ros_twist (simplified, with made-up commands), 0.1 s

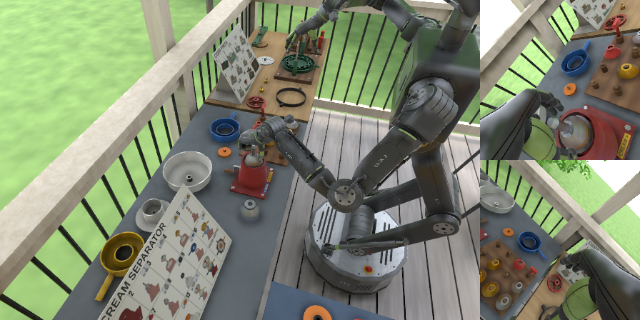R 478 -177 391, -1 0 -100, 96 26 -1, 96, tips 15 -12 123, 21 106 124, 4 106 125, -13 107 122, -28 104 102. L 526 248 169, 0 -1 -100, -90 44 -1, 65, tips 15 -7 125, 24 -87 126, 6 -87 126, -10 -41 66, -21 -39 59. Base. Camera 248 1006 964, 28 -64 -72, -92 -39 -1

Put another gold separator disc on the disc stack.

right_twist: {linear: {x: 0.000, y: 0.000, z: 0.000}, angular: {x: 0.00, y: 0.00, z: 0.00}}
right_gripper: {position: 0.096}
right_thumb: {thumb_x: 0.000, thumb_y: 0.000, thumb_z: 0.000}
right_index: {index_x: 0.000, index_y: 0.000, index_z: 0.000}
right_middle: {middle_x: 0.000, middle_y: 0.000, middle_z: 0.000}
right_ring: {ring_x: 0.000, ring_y: 0.000, ring_z: 0.000}
right_little: {little_x: 0.000, little_y: 0.000, little_z: 0.000}
left_twist: {linear: {x: -0.003, y: -0.007, z: 0.199}, angular: {x: 0.00, y: 0.00, z: 0.00}}
left_gripper: {position: 0.065}
left_thumb: {thumb_x: 0.000, thumb_y: 0.000, thumb_z: 0.000}
left_index: {index_x: 0.000, index_y: 0.000, index_z: 0.000}
left_middle: {middle_x: 0.000, middle_y: 0.000, middle_z: 0.000}
left_ring: {ring_x: 0.000, ring_y: 0.000, ring_z: 0.000}
left_little: {little_x: 0.000, little_y: 0.000, little_z: 0.000}
cmd_vel: {linear: {x: 0.000, y: 0.000}, angular: {z: 0.00}}
